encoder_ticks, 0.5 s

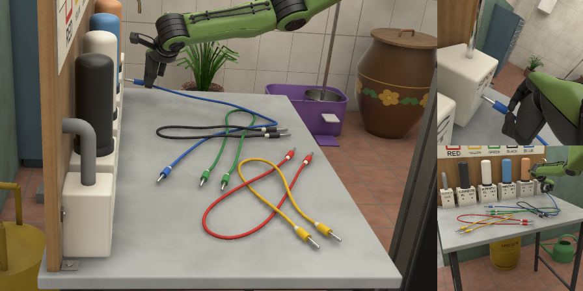R joints 17 47 54 -86 112, 363 -688 813, 6 -21 -98, -64 -76 12, 0, tips 17 34 107, 19 51 109, 6 45 62, -10 43 56. Torso joints 719. Base. Camera 1326 397 1317, -69 -59 -41, -68 73 9
2245,2584,2658,1070,3326,0,17,34,107,19,51,109,6,45,62,-10,43,56,719,0,0,2048

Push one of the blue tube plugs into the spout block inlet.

2257,2585,2647,1073,3318,0,18,42,102,21,41,102,6,45,62,-10,43,56,719,0,0,2048
